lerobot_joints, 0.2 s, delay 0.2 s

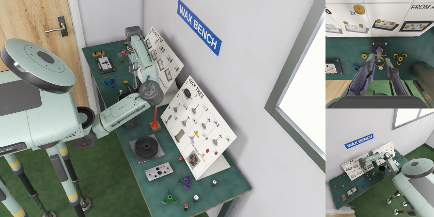R joints 8 114 -75 92 114 -103 89, 587 339 152, 0 0 -100, 2 -100 0, 26. Torso joints 573. Base. Camera 210 -836 1163, 30 61 -73, 92 -39 5
{"j1.pos": 7.6, "j2.pos": 113.6, "j3.pos": -75.2, "j4.pos": 91.6, "j5.pos": 114.4, "j6.pos": -102.6, "j7.pos": 88.6, "grip.pos": 21, "t1.pos": 572.6, "forward.pos": 0.0, "left.pos": 0.0, "turn_left.pos": 0.0}

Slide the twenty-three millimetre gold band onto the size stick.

{"j1.pos": 8.6, "j2.pos": 110.1, "j3.pos": -78.1, "j4.pos": 96.4, "j5.pos": 111.3, "j6.pos": -98.6, "j7.pos": 90.2, "grip.pos": 0, "t1.pos": 572.1, "forward.pos": 0.0, "left.pos": 0.2, "turn_left.pos": 0.0}
